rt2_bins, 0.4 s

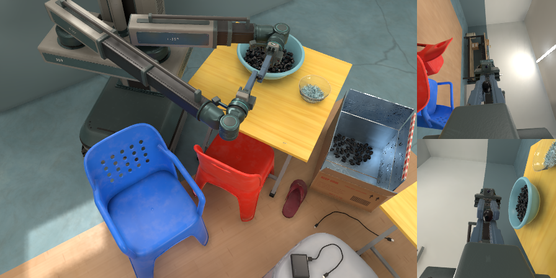R 180 602 808, -99 16 0, 0 1 -100, 12. L 175 624 807, 99 -15 0, 0 0 100, 16. Camera 1040 642 1693, -54 -12 -84, -25 97 2

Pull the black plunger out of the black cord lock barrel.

0 129 131 128 128 128 128 218 128 128 128 128 128 128 227
